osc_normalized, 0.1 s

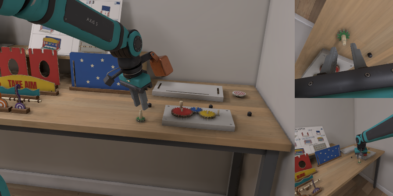R 578 -123 845, 26 -14 -96, 47 88 0, 31. Camera -252 -441 1210, 88 31 -36, 34 -94 2

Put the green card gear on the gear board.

[-0.005, 0.007, -0.037, 0.000, 0.000, 0.055, 0.44]
